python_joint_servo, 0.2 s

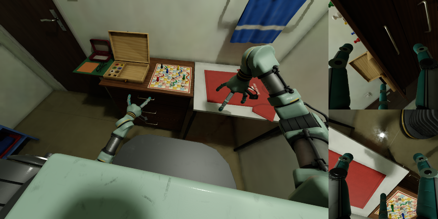R joints 61 35 -45 92 131 -155 18, 536 -259 308, 0 0 -100, 0 100 0, 142, tips 0 -82 147, 71 41 147, -71 41 147. L joints -4 17 -8 109 3 -39 34, 542 267 162, 94 1 -34, -34 0 -94, 142, tips 0 82 147, 71 -41 147, -71 -41 147. Torso joints 327. Base. Head 10 55. Camera 96 12 769, 56 10 -82, 17 -98 0
right.servo_j([1.067, 0.609, -0.788, 1.600, 2.290, -2.714, 0.314])
right.gripper.move(0.142)
right.move_thumb(0.000, -0.082, 0.147)
right.move_index(0.071, 0.041, 0.147)
right.move_middle(-0.071, 0.041, 0.147)
left.servo_j([-0.072, 0.298, -0.143, 1.894, 0.058, -0.683, 0.600])
left.gripper.move(0.142)
left.move_thumb(0.000, 0.082, 0.147)
left.move_index(0.071, -0.041, 0.147)
left.move_middle(-0.071, -0.041, 0.147)
torso.move(0.327)
base.move(0.000, 0.000, 0.000)
head.move(0.174, 0.960)

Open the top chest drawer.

right.servo_j([1.145, 0.634, -0.846, 1.606, 2.368, -2.711, 0.350])
left.servo_j([-0.072, 0.298, -0.145, 1.890, 0.053, -0.679, 0.604])
torso.move(0.302)
